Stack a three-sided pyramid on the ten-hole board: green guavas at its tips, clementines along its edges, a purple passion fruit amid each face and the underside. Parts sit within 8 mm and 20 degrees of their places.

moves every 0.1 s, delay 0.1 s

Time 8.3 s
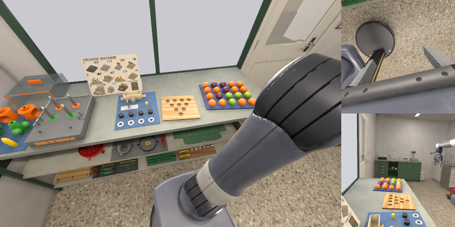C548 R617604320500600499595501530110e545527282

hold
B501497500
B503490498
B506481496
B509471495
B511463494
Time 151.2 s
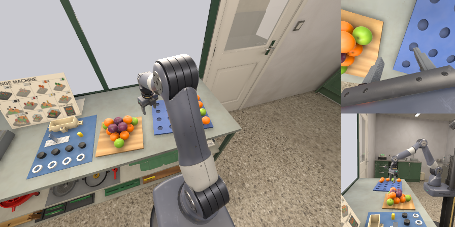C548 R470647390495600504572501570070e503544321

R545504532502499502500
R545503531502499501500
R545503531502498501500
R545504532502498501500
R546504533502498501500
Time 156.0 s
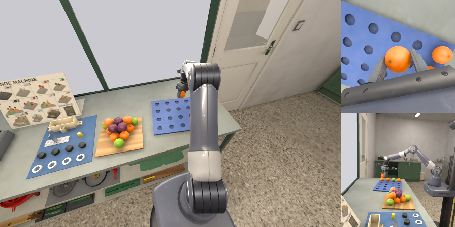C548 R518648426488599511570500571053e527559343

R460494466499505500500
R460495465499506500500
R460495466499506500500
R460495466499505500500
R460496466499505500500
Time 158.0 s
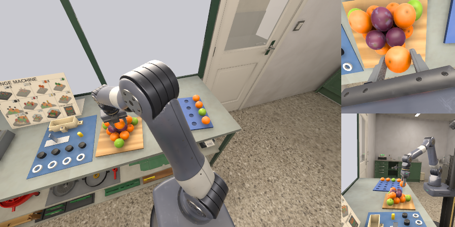C548 R429641354497600509593500537053e490540304

R488504488
R495503495
hold
hold
hold
hold
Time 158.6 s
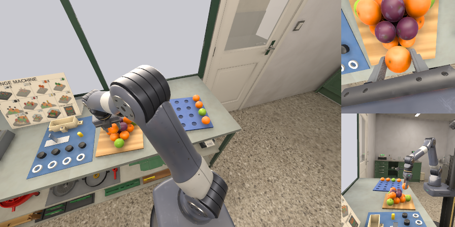C548 R424643350497600509594500535053e486542302

hold
R503499500
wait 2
R501499500
hold
R501500500
R501508500
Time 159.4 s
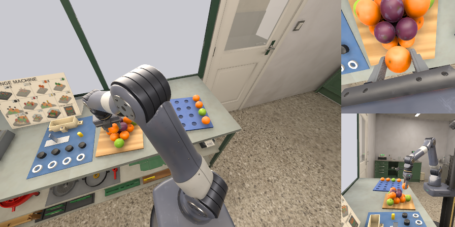C548 R424643350497600509594500535053e486541303

R501516500
R501524499
R501528499499501500500
R501524500
R501516500
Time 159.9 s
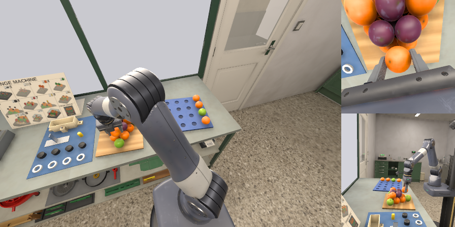C548 R424653350497600508594500534053e482545305

R501509499
R501504499500500500513
hold
hold
hold
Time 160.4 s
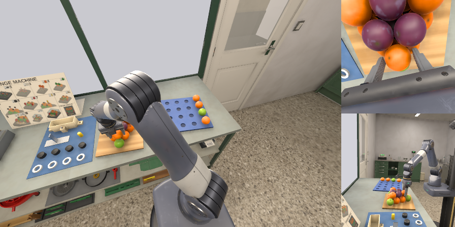C548 R424658350497600508594500534066e480547307

hold
hold
R502492499
R503483499
R511474500
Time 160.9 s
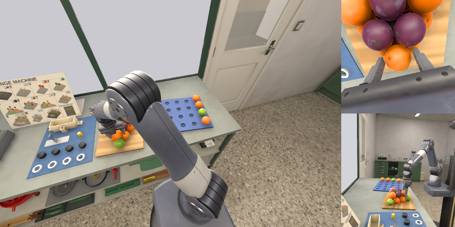C548 R424657350497600508594500534066e480546306

R521470502501501501504
R536476506
R549486510500502500500
R554495513
R554500514500502499500
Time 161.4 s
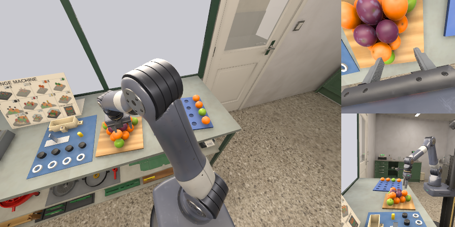C548 R439645353496600508595501532070e493537302

R555503513500503499500
R555504513500503500500
R555504514500503500500
R554503514
R555503514501502499500
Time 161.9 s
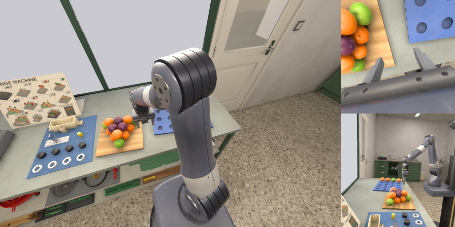C548 R468646360497600508596501528070e507533303

R555504513501503499500
R554504513500503499500
R554504514500503500500
R554503514
R555503514501502499500
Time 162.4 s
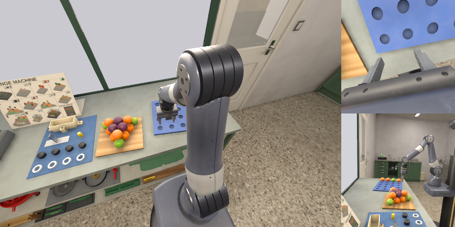C548 R498649367497600508597501523070e518531304

R554504513500503499500
R553504513500503499500
R553504514500502499500
R554504514500502499500
R554504514500503499500
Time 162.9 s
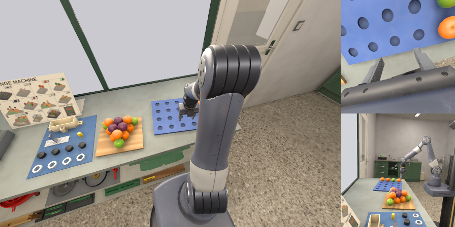C548 R527651375497600509598501519070e528533310

R553504514501503499500
R551506513
R547507512500502500500
R534508509500502500500
R519508505
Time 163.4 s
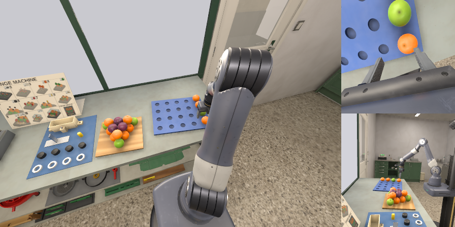C548 R556654382498600509599501515070e540538317

R508505502
hold
hold
hold
hold
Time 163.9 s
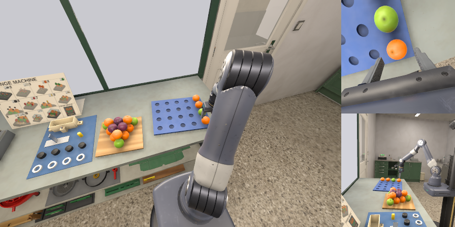C548 R561656384498600509599501514070e543540320

hold
R498500499
hold
R499499499
hold
hold
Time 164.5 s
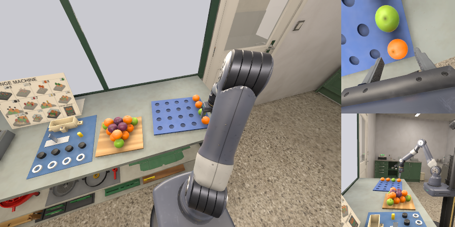C548 R560656383498600509599501514070e543540320

R499508500500501499496
R499516501
R499523502
R500526501499500500496
R500522501
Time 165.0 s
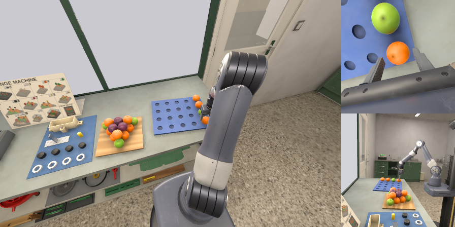C548 R560664384499600509599500513063e543542324

R500513501501500500496
R500505500
R500501499500500500496
hold
R500500499500500500496
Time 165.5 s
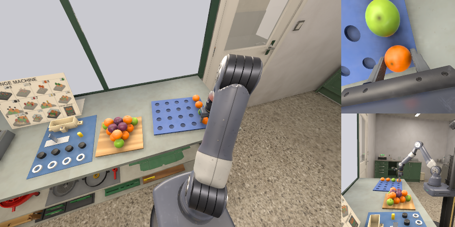C548 R560670384499600509599500513056e544546328

hold
R500499500500500500496
hold
R500499499500500500506
R500498499
R500492499
